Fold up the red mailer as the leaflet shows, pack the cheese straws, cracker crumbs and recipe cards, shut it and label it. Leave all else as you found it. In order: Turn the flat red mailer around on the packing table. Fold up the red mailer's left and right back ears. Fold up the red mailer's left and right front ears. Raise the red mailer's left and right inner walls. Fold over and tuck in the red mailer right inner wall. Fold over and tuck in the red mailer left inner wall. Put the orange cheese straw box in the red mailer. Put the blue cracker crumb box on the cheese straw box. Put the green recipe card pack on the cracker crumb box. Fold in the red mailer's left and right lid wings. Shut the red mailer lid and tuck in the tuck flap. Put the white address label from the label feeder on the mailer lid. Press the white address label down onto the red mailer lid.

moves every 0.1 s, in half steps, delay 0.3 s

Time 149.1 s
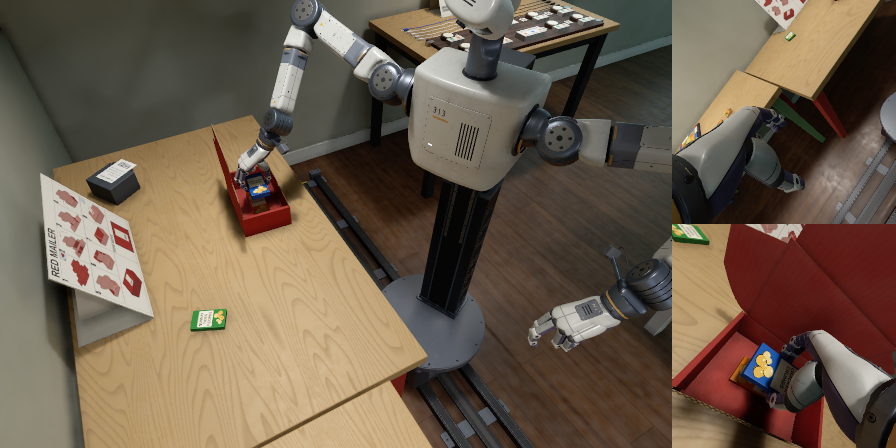C545 R430737535501600500408500461053t515508624i523577625m506576625r490543556l478542551e479628595 L612712379499600500600501504085t515504624i524403625m507403625r490459566l478461559e695631423

R502522499
R501514498
R500508500
R500504500
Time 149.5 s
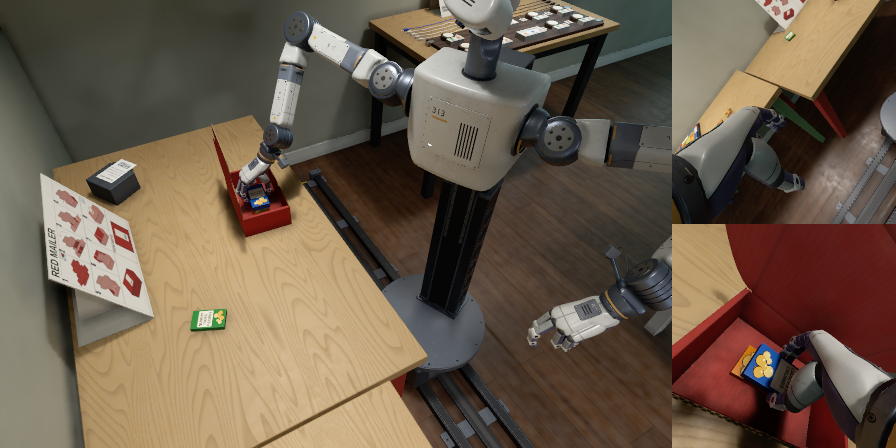C545 R429750536500600500408501461053t515508624i523577625m506576625r490543556l478542551e474637593 L612712379499600500600501504085t515504624i524403625m507403625r490459566l478461559e695630423

R500502500
hold
hold
R500498500t500510500i500496500m500495499
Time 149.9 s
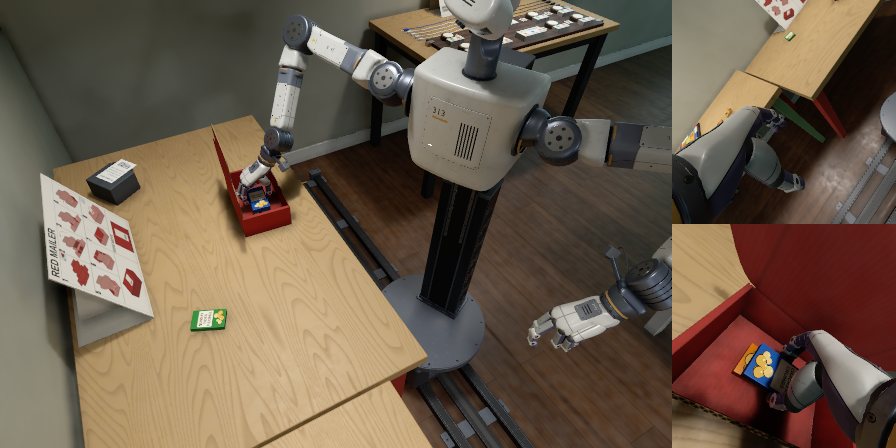C545 R429752536500600500408500461053t515508624i523577625m506576625r490543556l478542551e473639592 L612712379499600500600501504085t515504624i524403625m507403625r490459566l478461559e695630423

R500494500t500503500i500499500m500498500
R500488500t500499500i500501500m500501500
R500480500t500497500i500503500m500503500
R500464500t500495500i500505500m500505500
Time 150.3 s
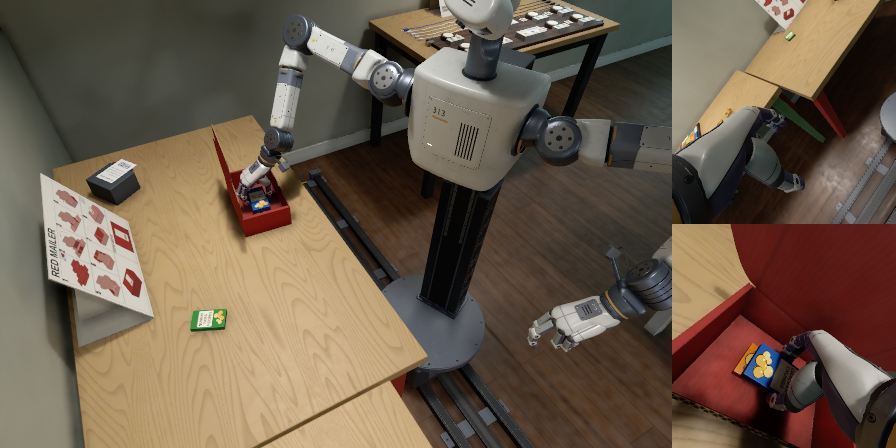C545 R429752536500600500408500461054t515508624i524577625m506576625r490543556l478542551e473639592 L612712379499600500600501504085t515504624i524403625m507403625r490459566l478461559e695631423

R502442501t500485500i500519500m500521500r500498504l500499504
R506412500499498502500t500489500m500518500r500499504l500499503
R516392496501490502500t500496500r500498507l501498506
R546394486506472508500r500500504l501499502
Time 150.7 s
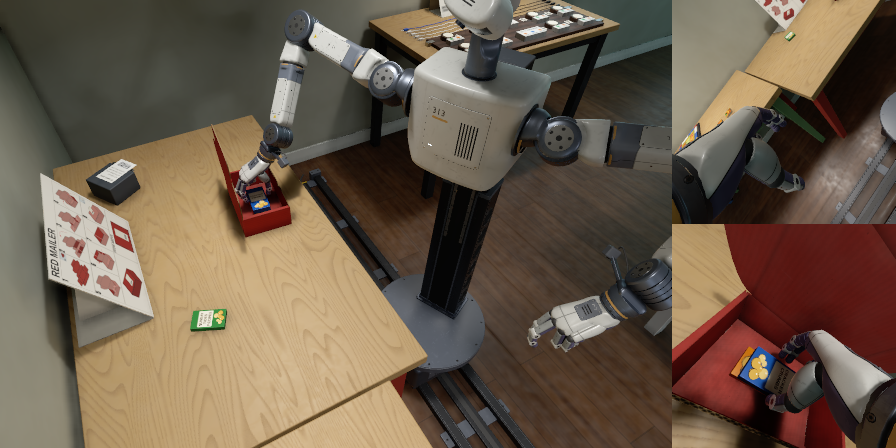C545 R429746536500600500408500461062t515503624i524581625m506581626r490543556l478542551e475636593 L612712379499600500600501504085t515504624i524403625m507403625r490459566l478461559e695631423

R572410473510454515500r500500504l501498503
R578434448511444518500r500500502l501499503
R558456423511442518500r500500502
R527478395510446515500r500500502
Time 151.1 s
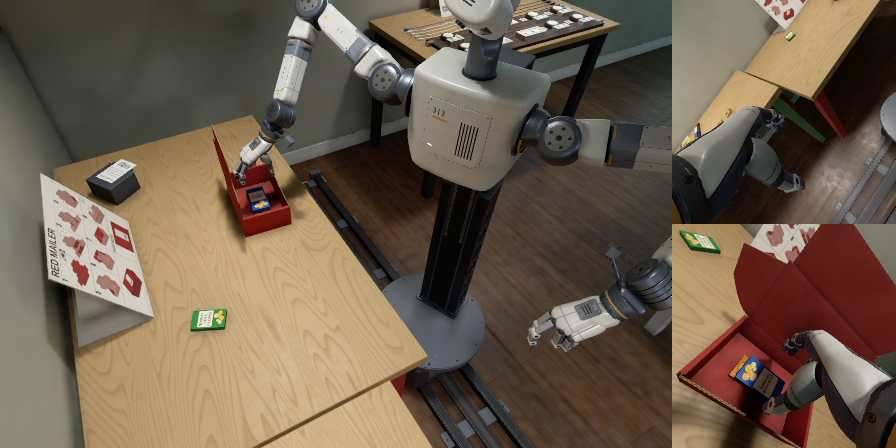C545 R435726535496600503413498450086t515496625i524597625m506597626r490541562l478540556e483621596 L612712379499600500600501504085t515504624i524403625m507403625r490459566l478461559e695630423

R500494379509452513500
R485504373507458512500r500499501
R481506373507460512500
R476506374507462512500
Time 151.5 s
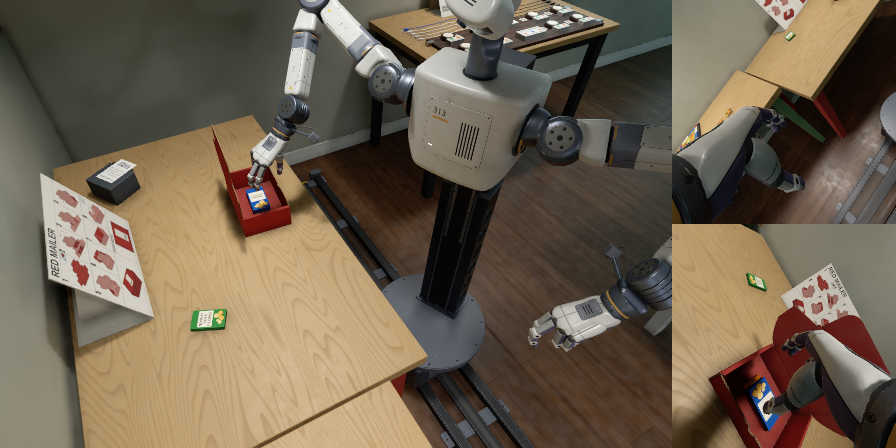C545 R444718518481598506439493421086t515496625i524597625m506597626r490541565l479539559e485615595 L612712379499600500600501504085t515504624i524403625m507403625r490459566l478461559e695630423

R473506373505466512500
R463510379503472511500
R457514385504474509500e474704455
R452520388504476507500
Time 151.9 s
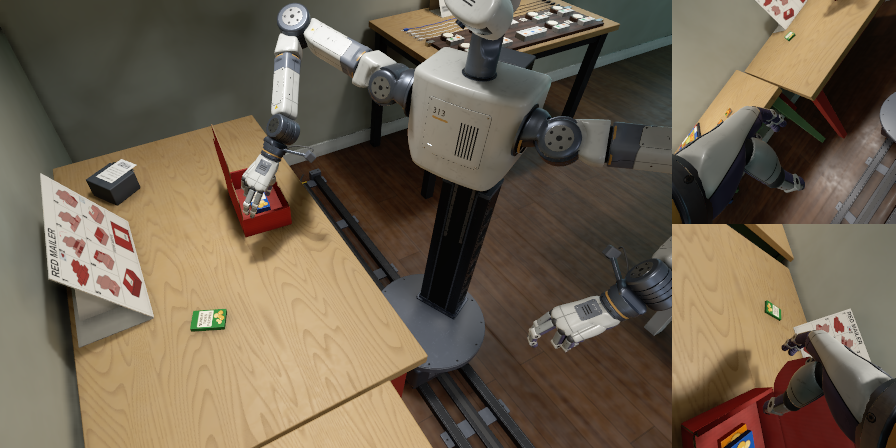C545 R440719493472596506463495407086t515496625i524597625m506597626r490540566l479539559e469630585 L612712379499600500600501504085t515504624i524403625m507403625r490459566l478461559e695630423

R452520380504478509500
R454524380504480509500
R452524380504480509500
R448524385504480507500
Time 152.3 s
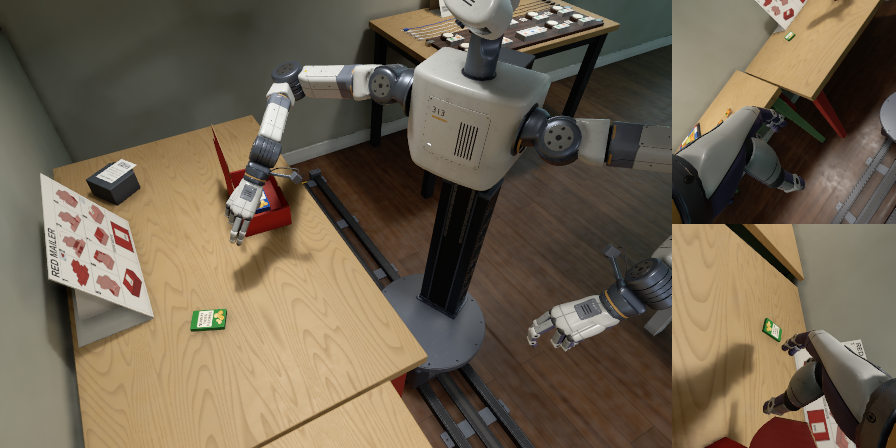C545 R431723470467594503480496402086t515496625i524597625m506597626r490540566l479539559e463667576 L612711379499600500600501504085t515504624i524403625m507403625r490459566l478461559e695630423

R448524385502480507500
R448526387502480509500
R449530389502480509500
R457536410502484507500
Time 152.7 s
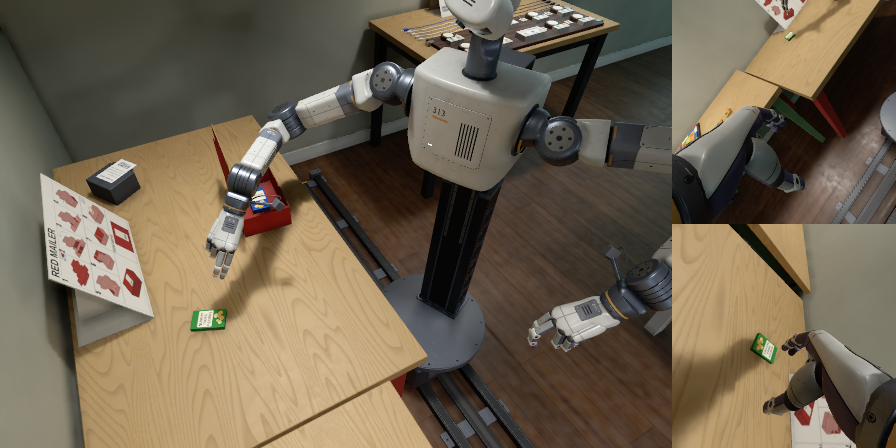C545 R421727446462593501494498400086t515496625i524597625m506597626r490540566l479539559e460687551 L612712379499600500600501504085t515504624i524403625m507403625r490459566l478461559e695630423

R470540437502490507500
R483540472
R492534493
R497522503
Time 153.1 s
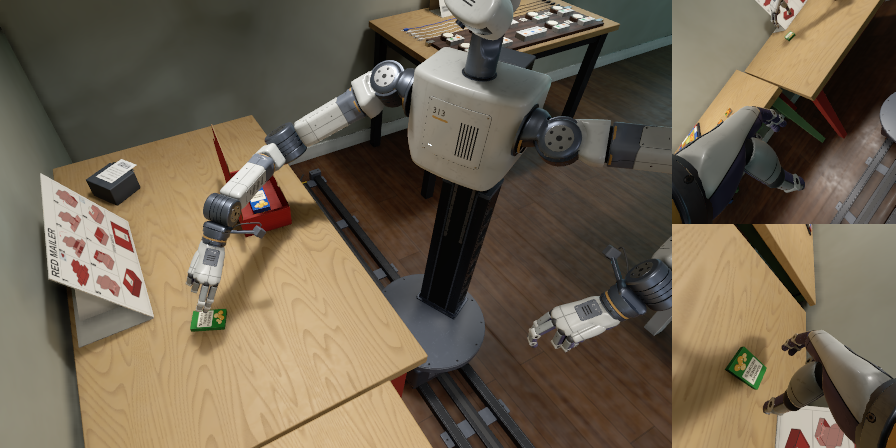C545 R412734425459591498506500400086t515496625i524597625m506597626r490540566l479539559e460690527 L612712379499600500600501504085t515504624i524403625m507403625r490459566l478461559e695630423

R499510502
hold
hold
hold
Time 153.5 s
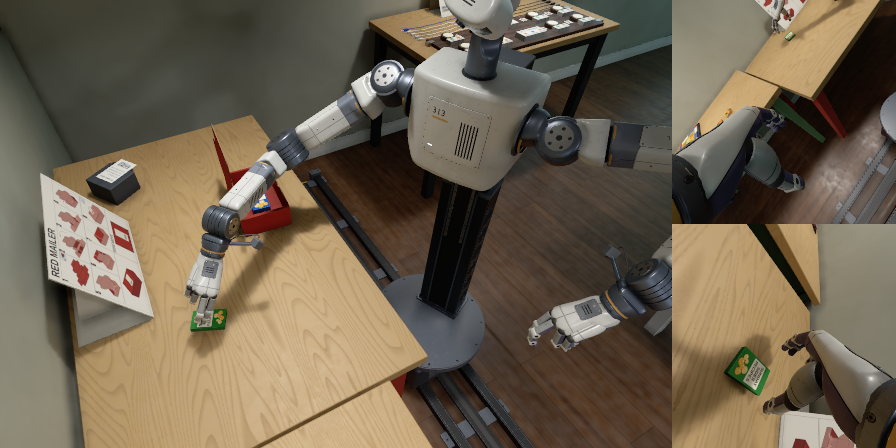C545 R411740423458591498507500400086t515496625i524597625m506597626r490540566l479539559e462692521 L612712379499600500600501504085t515504624i524403625m507403625r490459566l478461559e695630423

R498538499500498500500t500504500i500495500m500495500
R497574497
R501584498t500504500i500495500
R498560499t500503500i500495500m500495500
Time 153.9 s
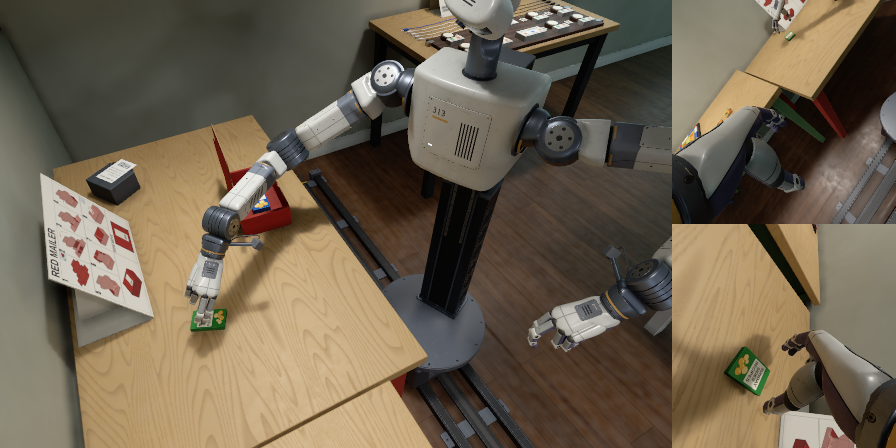C545 R411740423457590497507500400085t515497625i524597625m506597626r490540566l479539559e462692522 L612712379499600500600501504085t515504624i524403625m507403625r490459566l478461559e695630423

R500536500t500503500i500495500m500495500
R500520500t500503500i500495500m500495500
R502510501t500503500i500495500m500495500
Rt500503500i500495500m500495500
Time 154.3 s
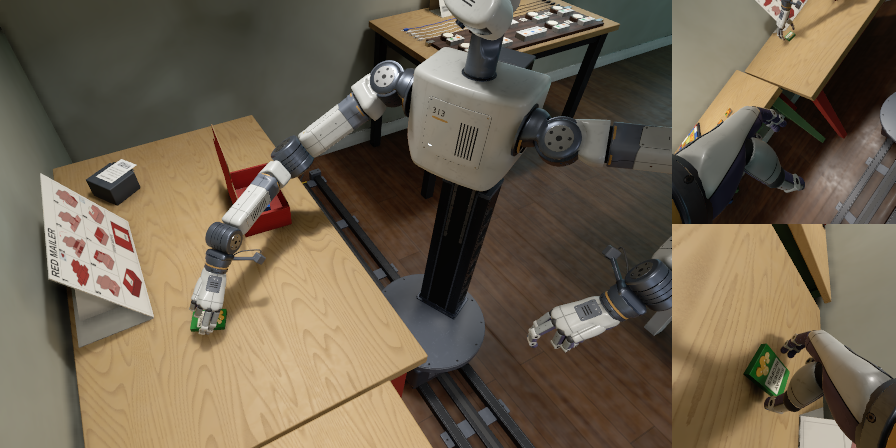C545 R410754423458591497508501400073t515502625i524590625m506590626r490540566l479539559e465696518 L612712379499600500600501504085t515504624i524403625m507403625r490459566l478461559e695630423

Rt500503500i500495500m500495500
Rt500503500i500495500m500495500
Rt500503500i500495500m500495500
Rt500503500i500495500m500495500
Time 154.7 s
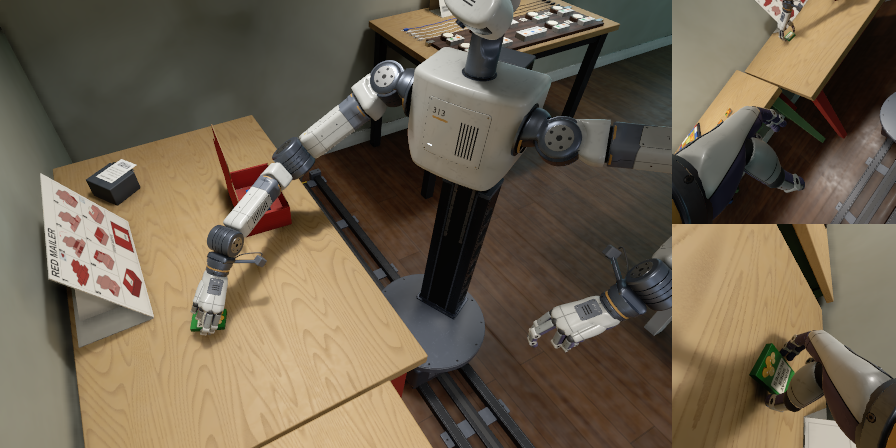C545 R410756422458590497508500400064t515505625i524584625m506584626r490540566l479539559e466697518 L612712379499600500600501504085t515504624i524403625m507403625r490459566l478461559e695630423

Rt500504500i500495500m500494500
Rt500499500i500501500m500494500
Rt500501500i500499500m500499500
Rt500506500i500498500m500499499r500500499l500501500
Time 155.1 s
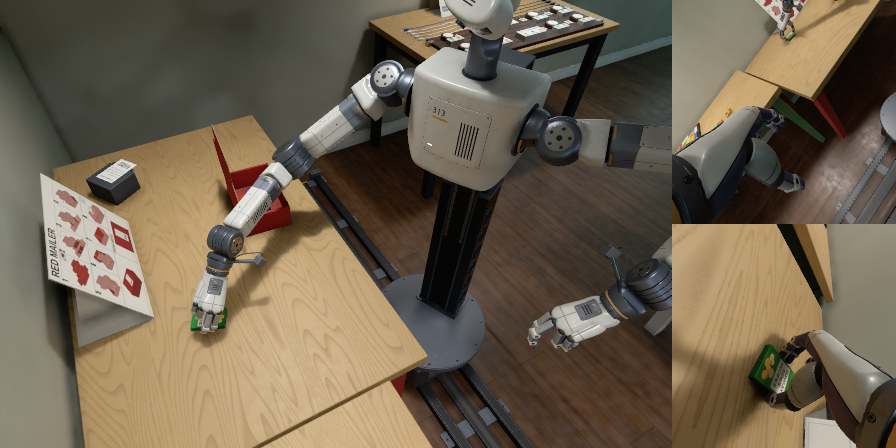C545 R410756423457590497508500400056t515508625i524579625m506578626r490540566l479539559e466697518 L612712379499600500600501504085t515504624i524403625m507403625r490459566l478461559e695630423

Rt500512499i500495499m500497498r500500497l500501498
Rt500513499i499494499m500495498l501500497
Rr500500497l501500497
R500490500t501512499i499492499m500494499r500500497l501501498
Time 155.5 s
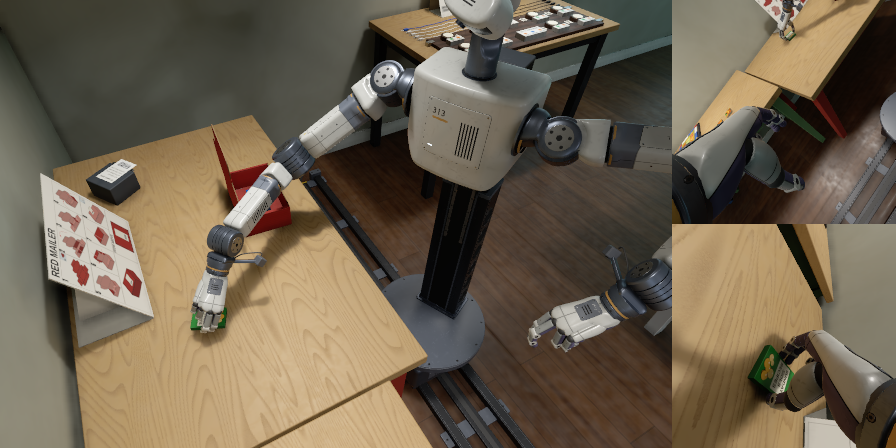C545 R410756423457590497508500400054t515508625i524578625m506577625r490540565l479539559e466697518 L612712379499600500600501504085t515504624i524403625m507403625r490459566l478461559e695630423

R500470500l500500498
R505442510r500500497l500500498
R519416528
R536412556500502500500r500501497l500501498
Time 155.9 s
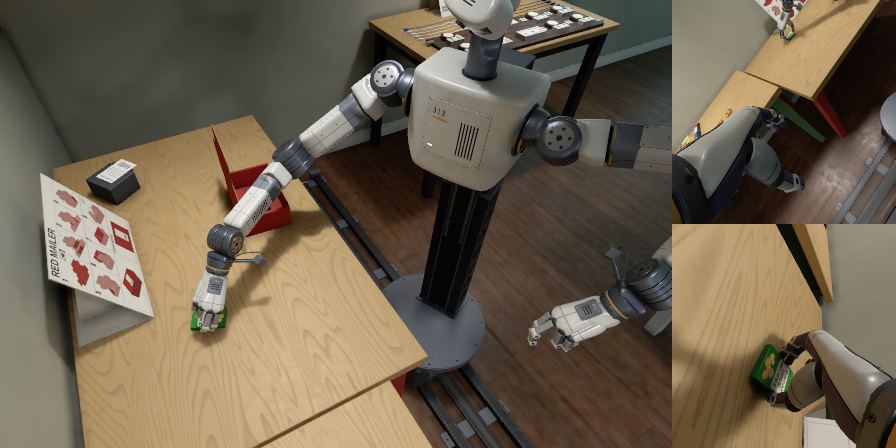C545 R410755423457590497508501400052t515509624i524578625m506575625r490540562l479540555e466697518 L612712379499600500600501504085t515504624i524403625m507403625r490459566l478461559e695630423

R555430583500506500500e481478613
R567450599
R570460604501506498500r500501498l500501498
R572460604501506498500
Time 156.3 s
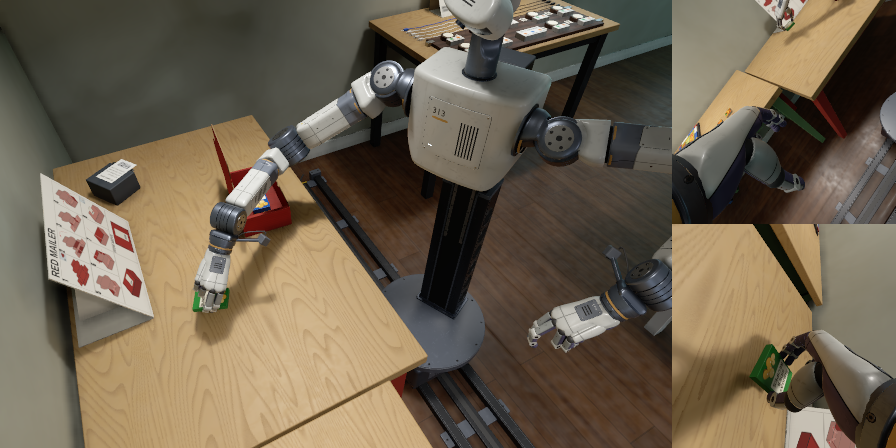C545 R415739430457590497507500400052t515509624i524578625m506575625r490540559l478540553e462694528 L612712379499600500600501504085t515504624i524403625m507403625r490459566l478461559e695631423

R572458604501506498500
R570458604501506498500m500496499r500501499l500501500
R571458606501506498500
R566462609501510498500
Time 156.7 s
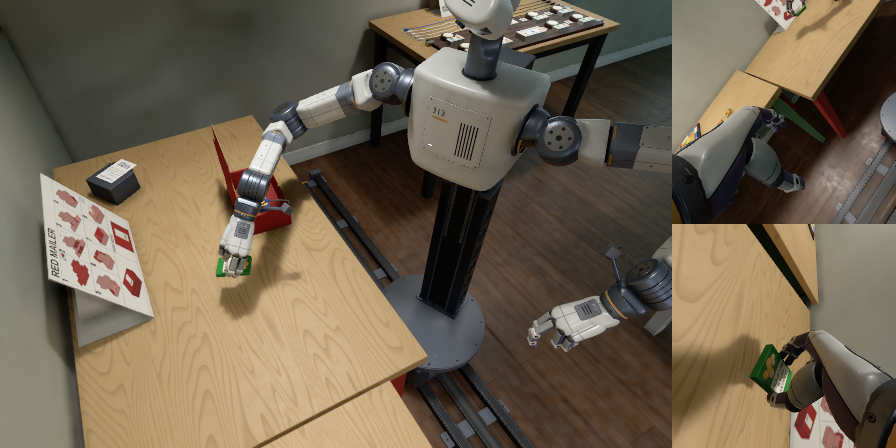C545 R429731451457590499502500400052t515509624i524578625m506575625r490542557l478541551e461688553 L612712379499600500600501504085t515504624i524403625m507403625r490459566l478461559e695631423

R556466614500516500500
R543472617500524500500
R528478619501532498500e523304534
R502484620501538498500e534324518
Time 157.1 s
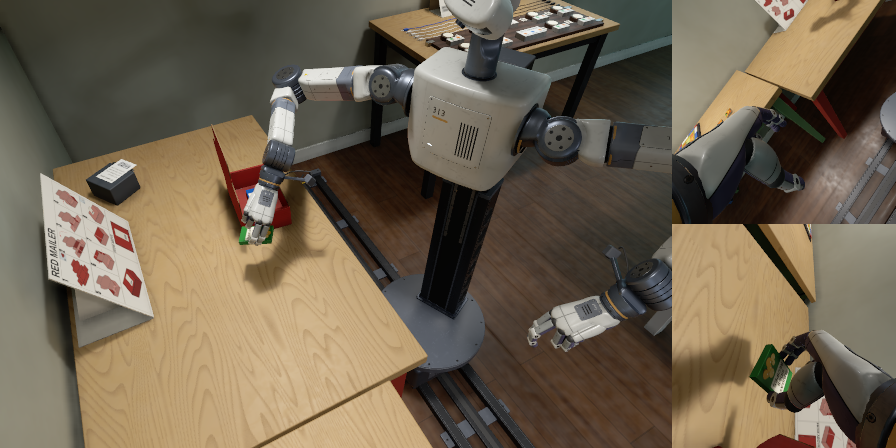C545 R443723472457590501496500400052t515509624i524578625m506575625r490542556l478542551e463670575 L612712379499600500600501504085t515504624i524403625m507403625r490459566l478461559e695631423

R471484619501542498500e547364518
R457484625501542498500
R457484633501542498500
R466492632501546498500
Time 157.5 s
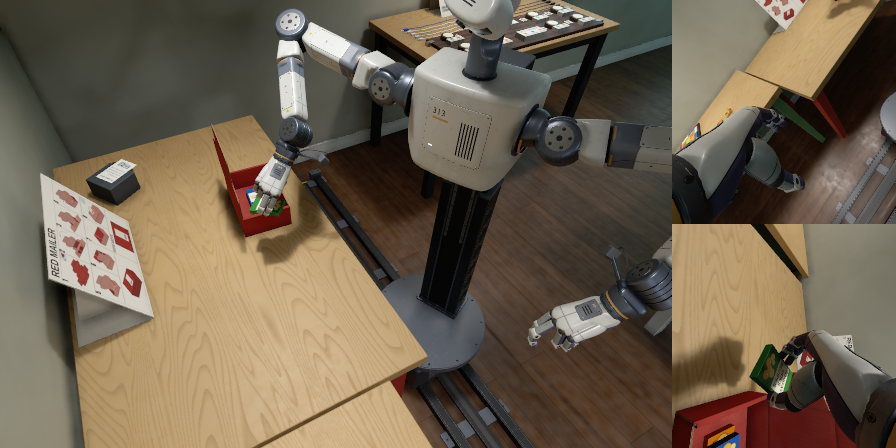C545 R446718496458590510475499403052t515509624i524578625m506575625r490542556l478542551e467633584 L612712379499600500600501504085t515504624i524403625m507403625r490459566l478461559e695631423

R476506618500554500500
R487524588502560501500
R497542551502564501500
R483560528502564499500
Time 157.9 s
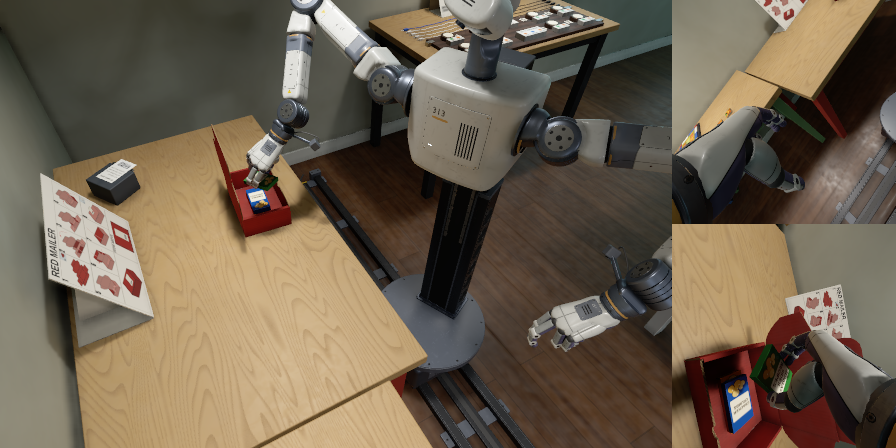C545 R439716523465591522446500416052t515509624i524578625m506575625r490542556l478542551e480614589 L612712379499600500600501504085t515504624i524403625m507403625r490459566l478461559e695631423

R452574521502562499500
R441584518502548501500
R462590508500526500500
R487582502
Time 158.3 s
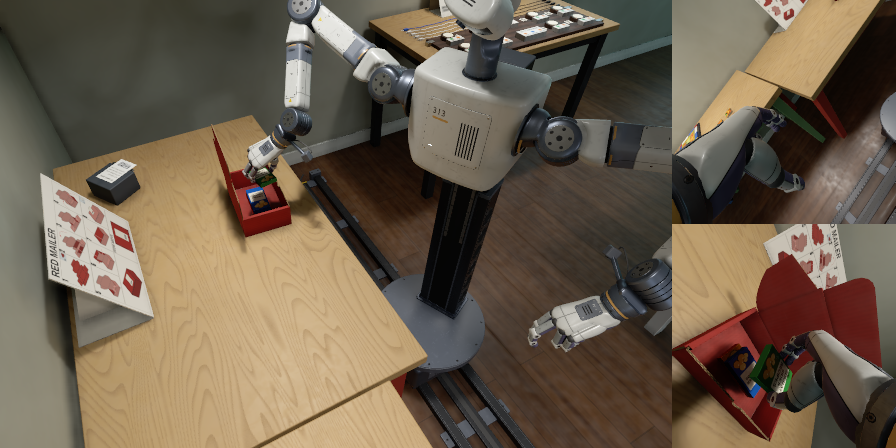C545 R436725534477591535416500446052t515509624i524578625m506575625r490542556l478542551e477621591 L612712379499600500600501504085t515504624i524403625m507403625r490459566l478461559e695631423

R501560498
R502538499
R502524499
R500516500
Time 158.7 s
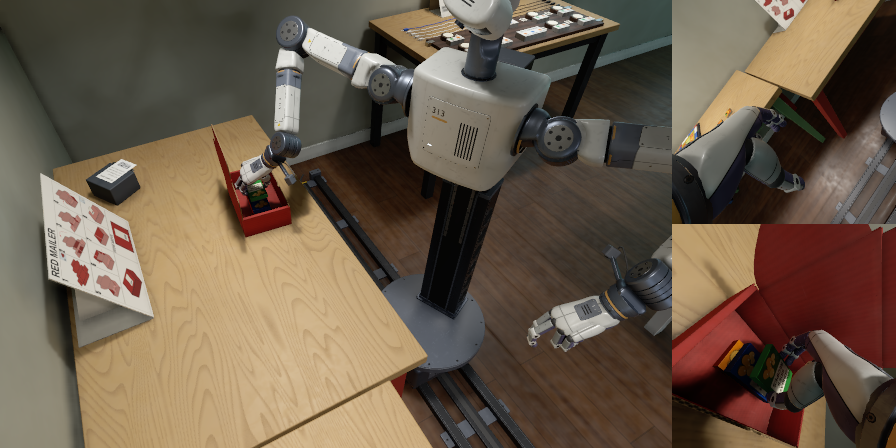C545 R429742536484591539408500462052t515509624i524578625m506575625r490542556l478542551e469638587 L612712379499600500600501504085t515504624i524403625m507403625r490459566l478461559e695631423

R501510498
hold
Rt502513499m500497500r499501500
hold
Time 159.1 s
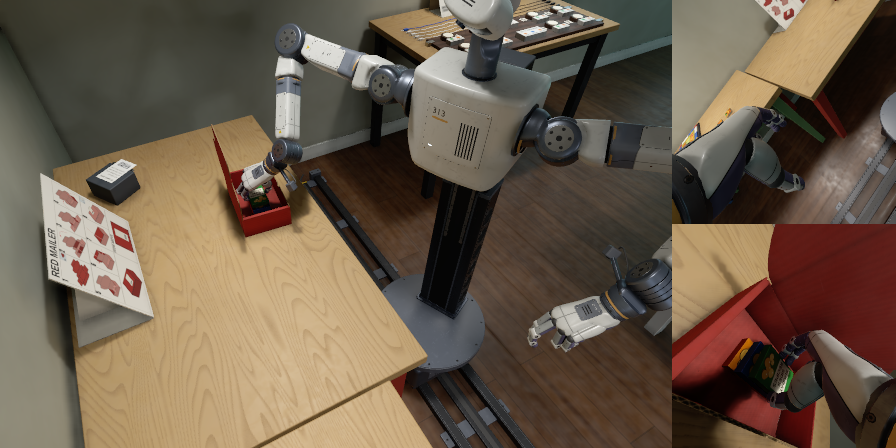C545 R429746536484591539408500461052t515509624i524577625m506574624r490542556l478542551e467643586 L612712379499600500600501504085t515504624i524403625m507403625r490459566l478461559e695631423

hold
Rt501506500i500496500m500498500
R500498500t499500500i500499500m500499500r501500500
R500492500t500498500i500502500m500502500
R500482500t500496500i500504500m500505500
R500462500t500490500i500513500m500515500r500499502l500499501
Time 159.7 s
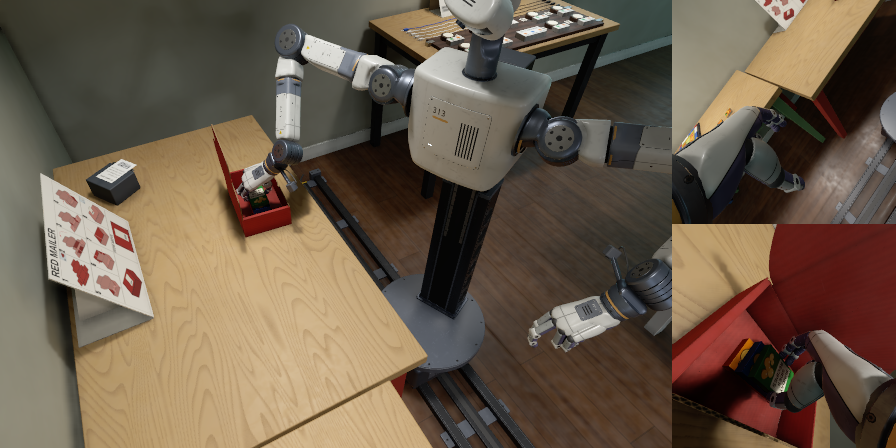C545 R429746536483591539408500461052t515509624i524578625m506574624r489543556l478542551e467644586 L612712379499600500600501504085t515504624i524403625m507403625r490459566l478461559e695631423

R501444498500498500500t500487500i500518500m500520501l501497503 L501500498
R508424488499486496500t500492500i500514500r500498506l500499503
R518416474496472491500m500509500r500499504l501499505
R528430462494456486500l501499504 L499500498
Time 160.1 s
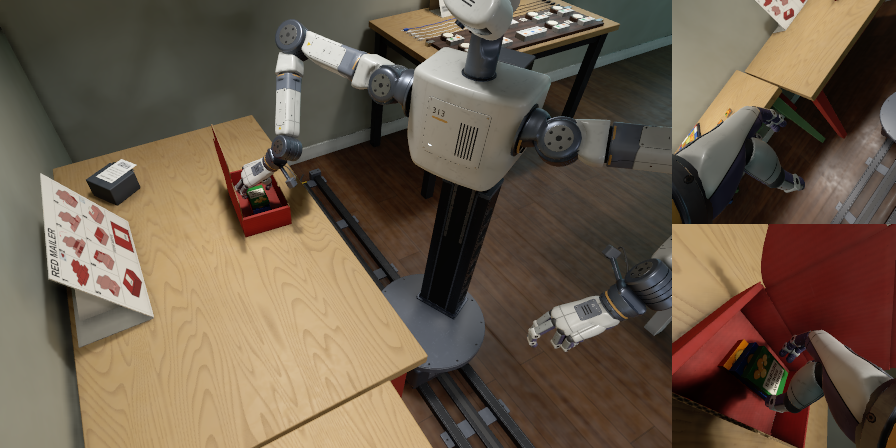C545 R429741536484591539408500461069t515502624i524587626m506584625r490542557l478541552e468640587 L612712379499600500600501504085t515504624i524403625m507403625r490459566l478461559e695631423

R535452452491446483500r500500502l501499504
R536466448489440480500 L499500498
R536470448489440480500r500500502l500500502 L499502498
R536472448489438480500r499500502 L499502498
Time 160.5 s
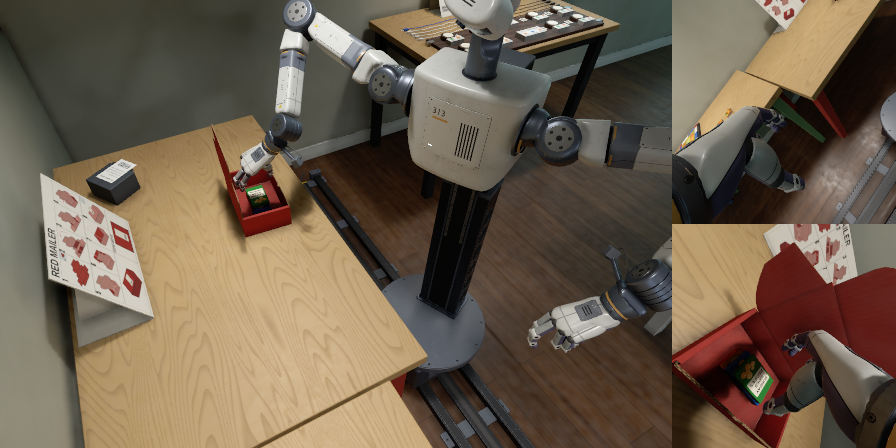C545 R433727530482593532419505441086t515496624i524597626m506597625r490541562l479539557e474626590 L612712378499600500600501504085t515504624i524403625m507403625r490459566l478461559e695631423

R536472448489438480500
R534472447489438480500r500500502 L499500498
R533472445489440482500 L499500496
R533474443489440482500r500499501e478422375 L499502496501500498500
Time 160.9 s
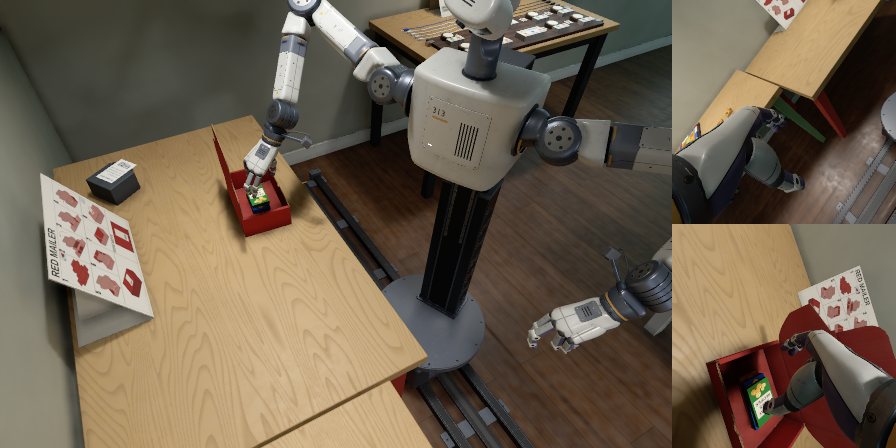C545 R441721519484597518451508413086t515496624i524597626m506597625r490541564l479539559e478615588 L611712378499600500600501504085t515504624i524403625m507403625r490459566l478461559e695631422

R533476445489440480500e479442379
R530480455493450481500e484466406 L501500498
R522484467494460486500e488484436
R517488478495472490500
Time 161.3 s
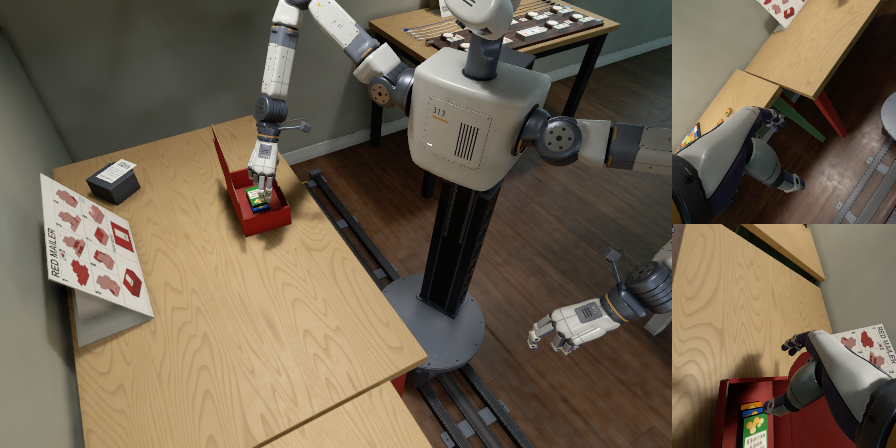C545 R448715507491599506492505400086t515496624i524597626m506597625r490540566l479539560e475598568 L611712377500600500600500504085t515504624i524403625m507403625r490459566l478461559e695632422

R510492486496482493500 L499500502
R506496493499490496500
hold
R500500500500500500500
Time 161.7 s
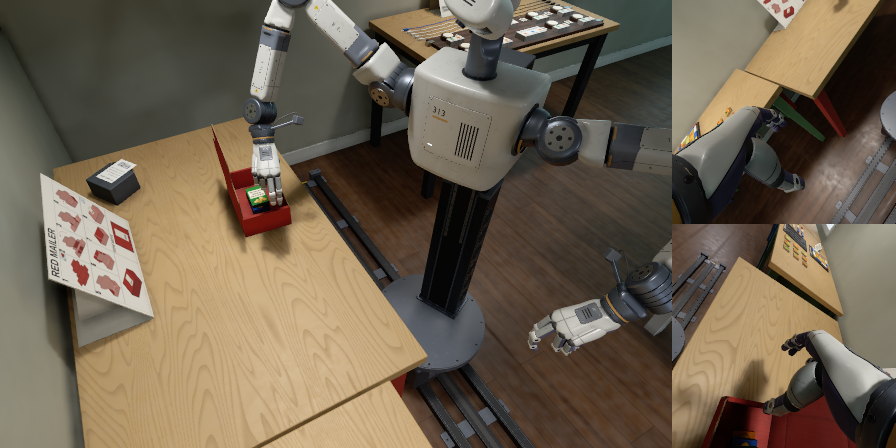C545 R453712501499600500519501402086t515496624i524597626m506597625r490540566l479539560e473593553 L611712377500600500600500504085t515504624i524403625m507403625r490459566l478461559e695632422

hold
hold
hold
B500499499
